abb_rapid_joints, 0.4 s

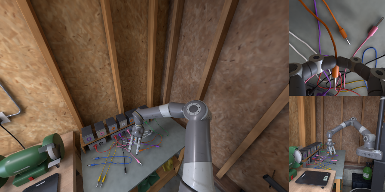R joints 31 53 62 105 -68 68 -125, 564 144 92, -7 7 -100, -92 39 9, 0, tips 0 -13 157, 30 106 171, 0 8 160, -30 106 170. Torso joints 751. Base. Camera 30 147 846, 86 -9 -49, -11 -99 0
MoveAbsJ [31.4,53.3,61.8,104.8,-68.1,67.9,-124.8], vmax, fine, tool0;
g_MoveTo 0.0;
Set_thumb [0.0,-13.3,157.4];
Set_index [30.3,105.5,170.6];
Set_middle [0.0,8.4,159.7];
Set_ring [-30.3,106.3,170.2];
Set_torso [751.0];
Set_base [0.0,0.0,0.0];

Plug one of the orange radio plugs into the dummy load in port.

MoveAbsJ [31.2,52.0,62.6,105.9,-66.8,68.0,-121.0], vmax, fine, tool0;
g_MoveTo 0.3;
Set_thumb [0.0,-4.2,152.5];
Set_index [30.3,102.9,172.5];
Set_middle [0.0,-5.7,150.9];
Set_ring [-30.3,102.8,172.3];
